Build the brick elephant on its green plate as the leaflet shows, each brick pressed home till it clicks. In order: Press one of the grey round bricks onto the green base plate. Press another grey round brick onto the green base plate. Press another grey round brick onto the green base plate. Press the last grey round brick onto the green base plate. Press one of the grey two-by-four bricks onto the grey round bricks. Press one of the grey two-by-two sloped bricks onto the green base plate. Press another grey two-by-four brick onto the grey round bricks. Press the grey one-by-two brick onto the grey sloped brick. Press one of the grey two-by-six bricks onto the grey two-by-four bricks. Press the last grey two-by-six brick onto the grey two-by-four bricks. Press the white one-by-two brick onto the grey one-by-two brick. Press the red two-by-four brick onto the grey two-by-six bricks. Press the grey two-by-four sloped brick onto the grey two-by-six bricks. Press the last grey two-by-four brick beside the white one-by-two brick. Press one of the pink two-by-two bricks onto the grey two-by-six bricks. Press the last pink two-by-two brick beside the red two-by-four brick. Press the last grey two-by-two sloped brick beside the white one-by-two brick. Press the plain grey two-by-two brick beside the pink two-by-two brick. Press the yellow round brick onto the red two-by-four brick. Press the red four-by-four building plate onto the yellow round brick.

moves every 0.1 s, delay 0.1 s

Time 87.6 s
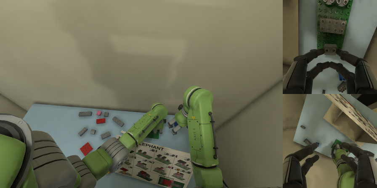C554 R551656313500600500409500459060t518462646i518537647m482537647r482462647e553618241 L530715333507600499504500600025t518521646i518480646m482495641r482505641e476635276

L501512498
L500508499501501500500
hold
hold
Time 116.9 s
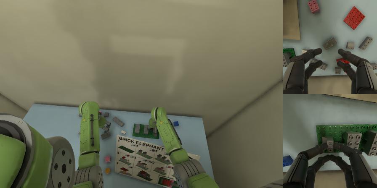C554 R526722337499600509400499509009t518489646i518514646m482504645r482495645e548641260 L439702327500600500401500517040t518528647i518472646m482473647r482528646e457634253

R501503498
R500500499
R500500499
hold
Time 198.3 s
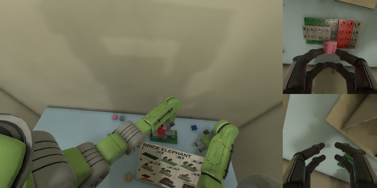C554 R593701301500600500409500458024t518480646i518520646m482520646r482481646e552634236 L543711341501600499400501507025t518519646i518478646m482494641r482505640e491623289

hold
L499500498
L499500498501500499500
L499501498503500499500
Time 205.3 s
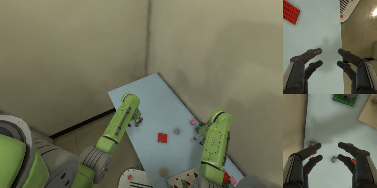C554 R593697314503600501428503431042t518471646i518529646m482529646r482472646e557633244 L489700339500600500406500465040t519528646i518472646m482473646r482528646e462629267

hold
hold
hold
R499499506
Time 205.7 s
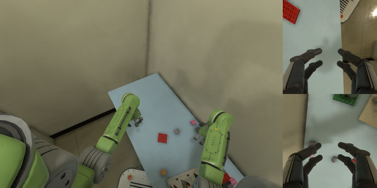C554 R593697314503600501428503431042t518471646i518529646m482529646r482472646e556633244 L488701338500600500406500465040t519528646i518472646m482473646r482528646e461629267

R500499514
R500499519500498500500
R500500521500495500500
R500500520500491499500
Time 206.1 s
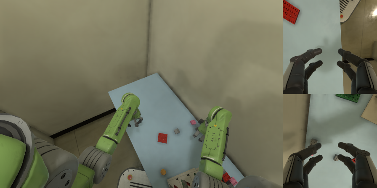C554 R593697319503600501429503430042t518471646i518529646m482529646r482472646e559632249 L489700339500600500406500465040t519528646i518472646m482473646r482528646e461629267

R499500517500487498500
R499500518501484498500
R500500520501482498500
R500500522500482498500
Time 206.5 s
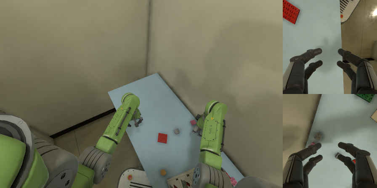C554 R593698328505600501443504418042t518471646i518529646m482529646r482472646e561632255 L488700338500600500406500465040t519528646i518472646m482473646r482528646e461629267

R500501522500482498500
R500501522500481498500
R499503522500481498500
R499506520499481498500
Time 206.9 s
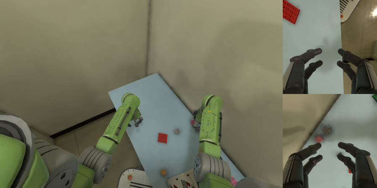C554 R593699338507600502468504405042t518471646i518529646m482529646r482472646e563630264 L488700338500600500406500465040t519528646i518472646m482473646r482528646e461629267

R500509518499482498500
R500514514500482497500
R499518509500481497500
R499520504500481498500
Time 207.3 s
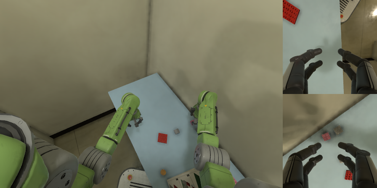C554 R593703346509600502497503400042t518471646i518529646m482529646r482472646e564629272 L488700338500600500406500465040t519528646i518472646m482473646r482528646e461629266

R499521502499483498500
R500519501499485498500
R500517500500487498500
R499517499500492499500
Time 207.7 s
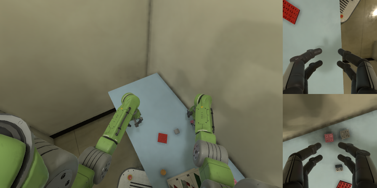C554 R593712348512599503523500403042t518471646i518529646m482529646r482472646e565630275 L488700338500600500406500465040t519528646i518472646m482473646r482528646e461629266

R499515499500496499500
R500509499
R500502499501500500500
hold
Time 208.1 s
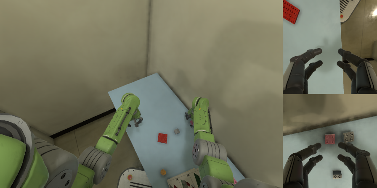C554 R593719348513599503531499405042t518471646i518529646m482529646r482472646e565631276 L488700338500600500406500465040t519528646i518472646m482473646r482528646e461629266

hold
hold
hold
R499506499
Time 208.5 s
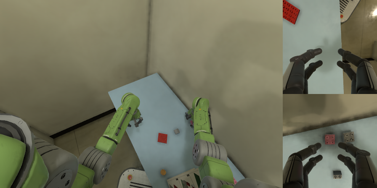C554 R593719348512599504531500405042t518471646i518529646m482529646r482472646e565631276 L488700338500600500406500465040t519528646i518472646m482473646r482528646e461629266

R499513499
R500517499
R500517499
R499513499
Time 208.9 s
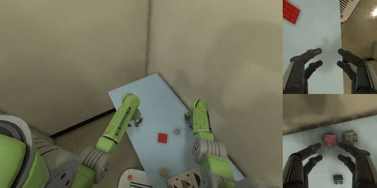C554 R593725348512599504531500405042t518471646i518529646m482529646r482472646e565631277 L488700338500600500406500465040t519528646i518472646m482473646r482528646e461629266

R499507499
R499502499
hold
hold
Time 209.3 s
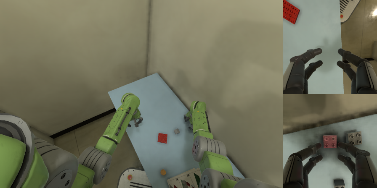C554 R593728348512599504531500405042t518471646i518529646m482529646r482472646e566631279 L488700338500600500406500465040t519528646i518472646m482473646r482528646e461629266

R500499499
hold
hold
R500499499
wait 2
Rt500505500i500495500m500495500r500505500
Rt500510500i500490500m500490500r500510500
R500499499t500506499i500490498m500490498r500509498
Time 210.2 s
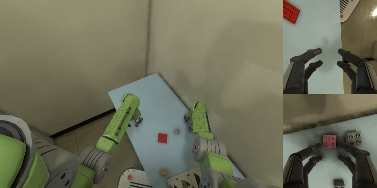C554 R593728348512599504531500405040t518472646i518528646m482528646r482473646e566631279 L488700338500600500406500465040t519528646i518472646m482473646r482528646e461629266

Rt500500501i500499500m500499500r500500501
Rt500499500m500498501r500502501
Rt500511497i500486496m500487496r500513496
Rt500522492i500471488m500472488r500528488
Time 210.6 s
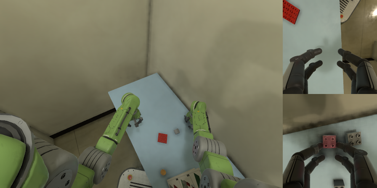C554 R593728348512599504531500405031t518476647i518523646m482521646r482478647e566631279 L488700338500600500406500465040t519528646i518472646m482473646r482528646e461629266

Rt500527487i500462480m500467481r500533481
Rt500524489i500466483m500481489r500519489
Rt500522492i500469487m500486494r500514494
Rt500519493i500472489m500490496r500511496
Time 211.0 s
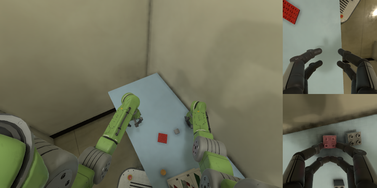C554 R593728348512599504531500405025t518480646i518521646m482505640r482495640e566631279 L488700338500600500406500465040t519528646i518472646m482473646r482528646e461629266

Rt500517494i500475490m500492497r500509497
Rt500514495i500478492m500495498r500505498
Rt500510497i500484495m500499500r500501500
Rt500509497i500487496m500502501r500498501e500506499 Le500499501
Rt500507498i500489497m500504502r500496502
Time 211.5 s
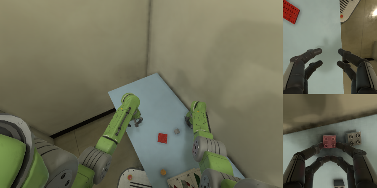C554 R593728348512599504531500405026t518479647i518521646m482506642r482493643e566631279 L488700338500600500406500465040t519528646i518472646m482473646r482528646e461629266

Rt500506498i500491498m500505502r500495502
Ri500492498m500505502r500495502
Rt500505499m500504501r500496501
hold
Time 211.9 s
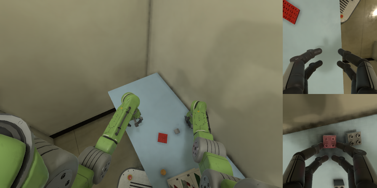C554 R593727348512599504531500405027t518479647i518522647m482512645r482488645e565632278 L488700338500600500406500465040t519528646i518472646m482473646r482528646e461628266

R500498498t500508498i500487497m500497499r500503499
R500494495t500517493i500476490m500485493r500515493
R501488490t500526488i500464482m500474485r500526485
R503481482t500529486i500461479m500475485r500525485
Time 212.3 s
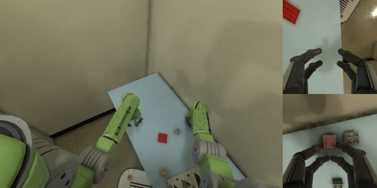C554 R593725346512599504531500405026t518479647i518521647m482506642r482494642e565632276 L488700338500600500406500465040t519528646i518472646m482473646r482528646e461628266

R505477473i500460478
R509474465500499500500
R511472459499498500500
R513473455499498500500
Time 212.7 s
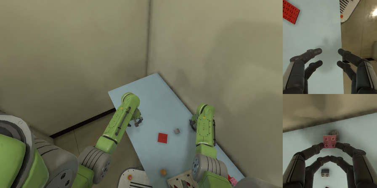C554 R596715334512599505532501405025t518480646i518521646m482505641r482495641e563635263 L488700338500600500406500465040t519528646i518472646m482473646r482528646e461628266

R515476454499498500500
R517479453499498500500
R520482453499497500500
R522487452
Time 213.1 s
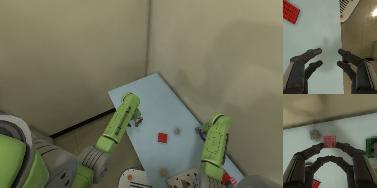C554 R604705315512599506535501406025t518480646i518521646m482505641r482495641e558634246 L488700338500600500406500465040t519528646i518472646m482473646r482528646e461628267

R524491452499498499500
R524495452499498499500
R524497451499498500500
R521499450499498500500
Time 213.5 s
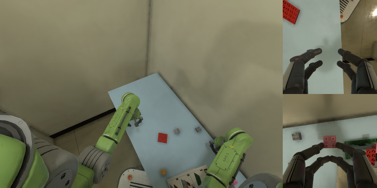C554 R614701294512599506538501408025t518480646i518521646m482505641r482495641e553633237 L488700339500600500406500465040t519528646i518472646m482473646r482528646e461628267

R516499448499497499500
R506499447
R496498446499498499500
R486499448499498499500
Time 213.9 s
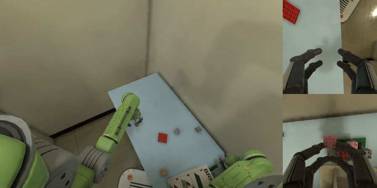C554 R619701272512599507542501409025t518480646i518521646m482505641r482495641e545631233 L488700339500600500406500465040t519528646i518472646m482473646r482528646e461628267

R479502452499498499500
R477505459499498500500
R480506466499498500500
R485506476
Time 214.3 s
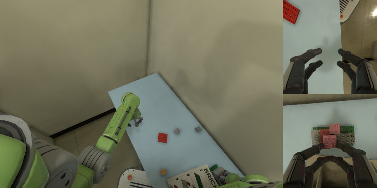C554 R611702253512599507545501410025t518480646i518521646m482505641r482495641e531628233 L489700339500600500406500465040t519528646i518472646m482473646r482528646e461628267

R490506484
R495504492
hold
hold
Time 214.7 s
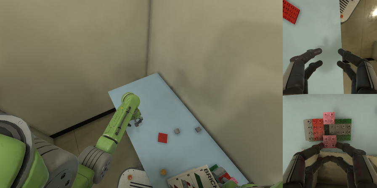C554 R608704247512599507545501411025t518480646i518521646m482505641r482495641e525626235 L489700339500600500406500465040t519528646i518472646m482473646r482528646e461628267

hold
R498502498e499495501 Le500493501
R497505496500499499500e497498501 Le500492501
R498508497e498503501 Le500495500
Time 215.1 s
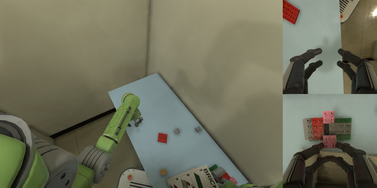C554 R607706247512599506545500411025t518480646i518521646m482505641r482495641e525627235 L489701339500600500406500466040t519528646i518472646m482473646r482528646e461628267

R499511499
R500509501
R501507502
R501505501
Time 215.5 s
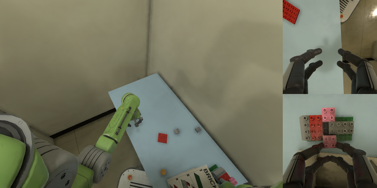C554 R607710247513599506546500411025t518480646i518521646m482505641r482495641e525628235 L489701339500600500406500465040t519528646i518472646m482473646r482528646e461626268

R500503500
hold
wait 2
R500500500
R500501500500501500500
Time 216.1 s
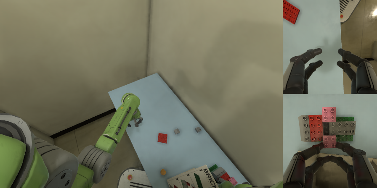C554 R607711247513599506546500411025t518480646i518521646m482505641r482495641e525629235 L489701339500600500406500465040t519528646i518472646m482473646r482528646e461626267

R500501500e500505500 Le500499500
R500501500e500507500 Le500498500
R499501499e499505500 Le500498500
R499500499500500501500
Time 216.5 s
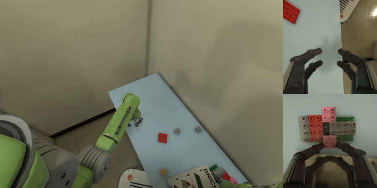C554 R607711248513599506545500411025t518480646i518521646m482505641r482495641e525630235 L489700339500600500406500465040t519528646i518472646m482473646r482528646e461625268

R499501499499500502500
R500501500498500504500
R501501500497500506500
R501502500497500508500
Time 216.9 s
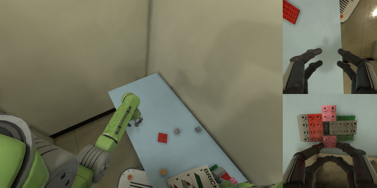C554 R607711248510599505545500411025t518480646i518521646m482505641r482495641e527630235 L489700339500600500406500465040t519528646i518472646m482473646r482528646e461625268

R501502500496500509500
R501501500495500510500
R501501500496500508500
R500501500498500505500
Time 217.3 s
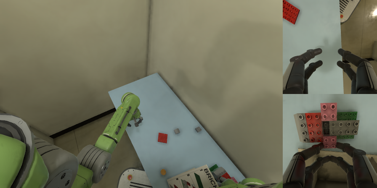C554 R607711248498600499545500411025t519480646i518521646m482505641r482495641e535632235 L489700339500600500406500465040t519528646i518472646m482473646r482528646e462625268

hold
R499500499500500500500
hold
hold
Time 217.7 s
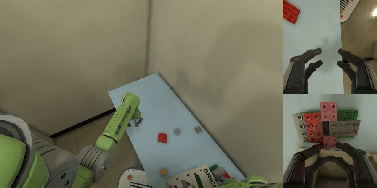C554 R607710248495600497545500411025t519480646i518521646m482505641r482495641e537632235 L489700339500600500406500465040t519528646i518472646m482473646r482528646e461625268

Rt500521492i500468485m500483491r500517491
Rt500507498i500488497m500494498r500506498
Rt500499500i500500501m500501500r500499500
R499500499t500499500i500501500
Rt500499499i500501499m500501499r500499499
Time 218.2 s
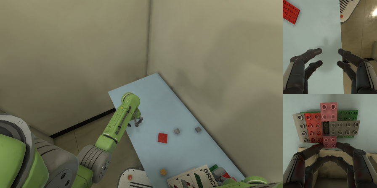C554 R607710248495600497545500411027t519479647i518522647m482506642r482494642e537632235 L489700339500600500406500465040t519528646i518472646m482473646r482528646e461625268

R500499500t500498499i500502499m500502499r500498499
R500497500500499500500t500495499i500505499m500508501r500492501
R500496499t500489501i500511500m500519504r500481504
R500497499t500485501i500515500m500525505r500475505
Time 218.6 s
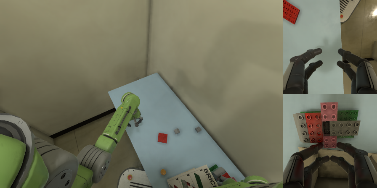C554 R607710248495600497546500411034t519475646i518525646m482509641r482490642e537632235 L488700339500600500406500465040t519528646i518472646m482473646r482528646e461625268

Rt500487500i500513500m500524503r500477503
Rt500493500i500507500r500485501
Rt500498500m500508500r500492500
R500499499501501500500
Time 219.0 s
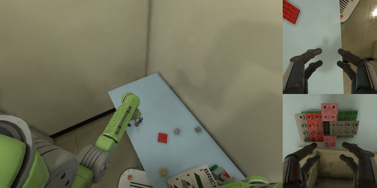C554 R607709248495600497546500411064t519460646i518540646m482536646r482464646e537631235 L489700339500600500406500465040t519528646i518472646m482473646r482528646e461625268

R500494500500504500500
R500488500500507499500m500501500r500499500
R501486500500509499500
R501484501500511500500
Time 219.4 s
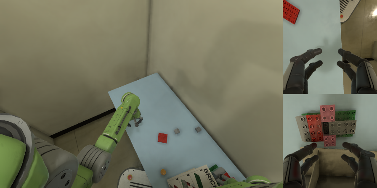C554 R607707248495600498541500409064t519460647i518540647m482539646r482461646e536631235 L488700339500600500406500465040t519528646i518472646m482473646r482528646e461625268

R503481503500514500500
R507478505499517499500
R510478508499518499500
R514480511500519499500
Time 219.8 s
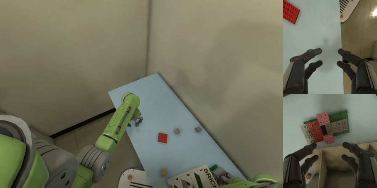C554 R609699249496600498521499402064t519460647i518540647m482539646r482460646e537629235 L489700339500600500406500465040t519528646i518472646m482473646r482528646e461625268

R516486515500519499500
R517492518500519499500
R517496520500519499500
R515499522500518499500
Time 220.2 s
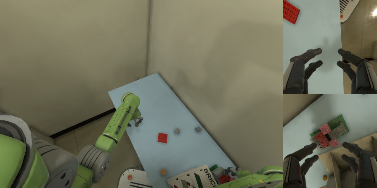C554 R616692256497600498492498400064t519460647i518540647m482539646r482460646e544630235 L489700339500600500406500465040t519528646i518472646m482473646r482528646e461625268

R513502523500518499500
R511503523501519499500
R508503524501519499500
R505504525501519499500
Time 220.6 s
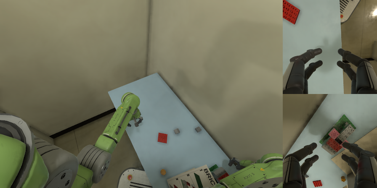C554 R622693266498600499464498407064t519460647i518540647m482539646r482460646e552633238 L488700339500600500406500465040t519528646i518472646m482473646r482528646e461625268

R501504526501519498500
R498504526501519498500
R495503526501518499500
R493503525501518499500
